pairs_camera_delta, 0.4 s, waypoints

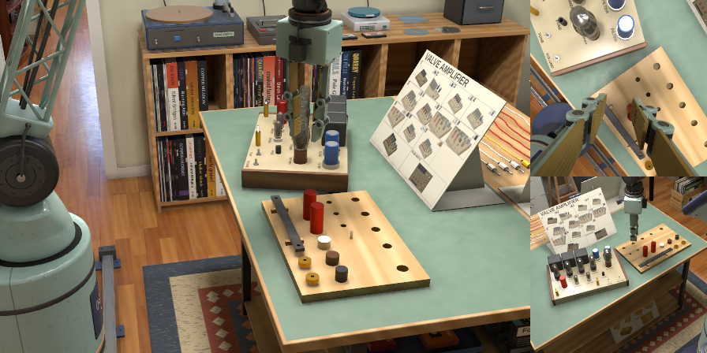R 92 -111 1542, 0 88 47, 85 25 -46, 42. Camera 809, 0 -89 -45

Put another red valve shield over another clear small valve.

position x=+7 y=+84 z=-32 rotation rx=-1.3 ry=+0.4 rz=+0.0
